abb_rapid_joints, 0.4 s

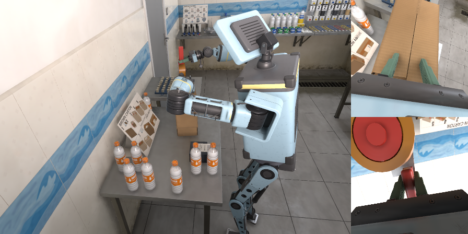R joints 88 63 -69 91 90 -24 -7, 652 -335 450, 85 46 -26, -48 88 -2, 22. L joints 110 19 -103 98 77 -36 -151, 505 -89 329, 35 -63 -70, -87 -49 0, 50. Torso joints 504. Base. Camera -86 1100 1044, 41 -72 -56, -89 -45 -7
T_ROB_R: MoveAbsJ [87.7,63.2,-69.0,90.6,90.3,-24.1,-7.5], vmax, fine, tool0;
T_ROB_R: g_MoveTo 21.9;
T_ROB_L: MoveAbsJ [109.9,18.5,-103.2,97.7,76.6,-35.9,-151.4], vmax, fine, tool0;
T_ROB_L: g_MoveTo 50.2;
Set_torso [504.0];
Set_base [0.0,0.0,0.0];

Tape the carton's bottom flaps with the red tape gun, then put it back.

T_ROB_R: MoveAbsJ [89.8,63.4,-70.8,91.4,90.3,-24.1,-5.3], vmax, fine, tool0;
T_ROB_R: g_MoveTo 0.7;
T_ROB_L: MoveAbsJ [109.6,18.0,-103.9,97.3,76.6,-36.5,-151.5], vmax, fine, tool0;
Set_base [0.0,0.1,0.0];
